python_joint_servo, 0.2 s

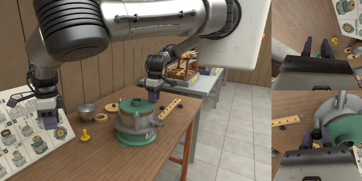R joints 59 9 -95 117 58 -95 105, 290 56 177, 1 0 -100, -3 100 0, 29. L joints 83 71 -109 95 86 -64 71, 465 484 189, 0 0 -100, 73 -69 0, 30. Torso joints 435. Base. Camera -71 789 505, 50 -79 -34, -84 -54 1
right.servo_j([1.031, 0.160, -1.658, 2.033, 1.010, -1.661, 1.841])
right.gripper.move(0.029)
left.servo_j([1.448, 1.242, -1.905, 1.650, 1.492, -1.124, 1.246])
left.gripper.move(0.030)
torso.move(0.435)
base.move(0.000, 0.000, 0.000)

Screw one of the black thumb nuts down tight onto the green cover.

right.servo_j([1.026, 0.160, -1.651, 2.030, 1.009, -1.665, 1.869])
right.gripper.move(0.039)
